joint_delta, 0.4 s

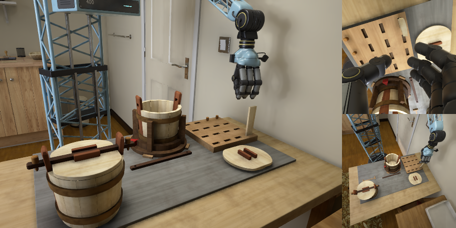R joints -59 88 -64 87 85 61 13, 748 256 231, 3 -4 -100, 78 -62 5, 30, tips 0 -27 176, 30 37 178, 0 27 178, -30 36 178. Torso joints 870. Base. Camera 1130 -683 471, -59 73 -34, 77 63 3

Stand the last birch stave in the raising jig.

R531527510397489483391499t500500500i500500501m500500500r500501500 T491 B500500500
